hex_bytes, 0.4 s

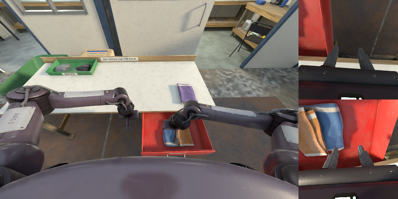R 120 647 232, -16 97 19, -99 -16 -1, 46. L -126 647 296, -2 98 18, -100 -2 -1, 46. Base. Head 0 54. Camera 1507, 0 81 58, 100 0 0

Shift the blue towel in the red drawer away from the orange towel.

5F661C8949AB8B27CC94EB057457E495F7E17C295C800800800800800
